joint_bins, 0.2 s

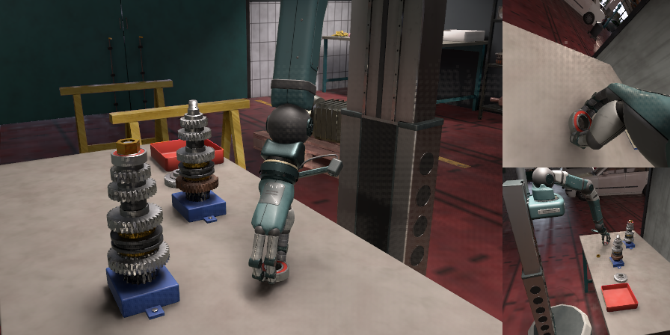R joints -31 98 64 -19 0, 556 321 802, 0 0 -100, 85 52 0, 42, tips 15 17 124, 21 74 125, 4 73 125. Torso joints 936. Base. Camera 983 873 1201, -54 -78 -31, -82 58 -2

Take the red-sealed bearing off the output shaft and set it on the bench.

128 132 123 129 128 74 127 115 131 129 137 130 127 133 130 128 128 128 128
